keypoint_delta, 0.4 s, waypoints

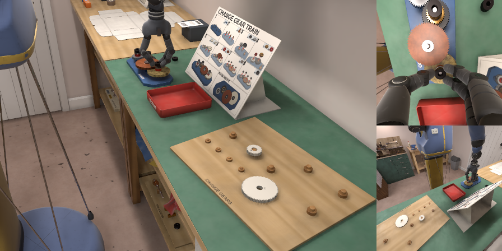R -119 630 1456, -1 100 0, 97 1 26, 17, tips 0 -20 176, 15 19 177, -15 19 177. Base. Camera 1571, 0 54 84, 100 -1 0

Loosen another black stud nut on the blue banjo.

R502500500491499522508500483t500496500i500504500m500505500 B500500500
